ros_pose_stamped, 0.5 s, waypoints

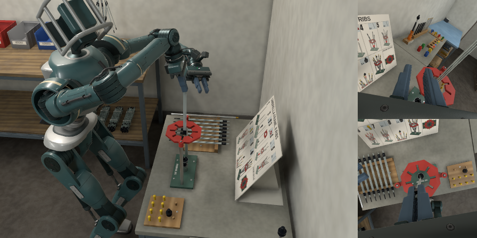R 477 -2 436, 26 3 -96, 17 -99 2, 4. L 514 148 347, 48 -82 -31, -80 -55 21, 21. Base. Camera 828 -1162 1149, -25 78 -58, 95 30 -2
right_pose: {position: {x: 0.4769, y: -0.0018, z: 0.4355}, orientation: {x: -0.987, y: -0.086, z: -0.133, w: 0.003}}
right_gripper: {position: 0.0035}
left_pose: {position: {x: 0.5143, y: 0.1480, z: 0.3468}, orientation: {x: 0.744, y: -0.320, z: 0.474, w: 0.347}}
left_gripper: {position: 0.0213}
base: {forward: 0.0000, left: 0.0000, turn_left: 0.000}

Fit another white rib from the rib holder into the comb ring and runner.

right_pose: {position: {x: 0.4826, y: -0.0020, z: 0.3687}, orientation: {x: -0.987, y: -0.089, z: -0.133, w: 0.003}}
right_gripper: {position: 0.0000}
left_pose: {position: {x: 0.5452, y: 0.1763, z: 0.2334}, orientation: {x: 0.903, y: -0.141, z: 0.358, w: 0.190}}
base: {forward: -0.0001, left: 0.0001, turn_left: 0.000}
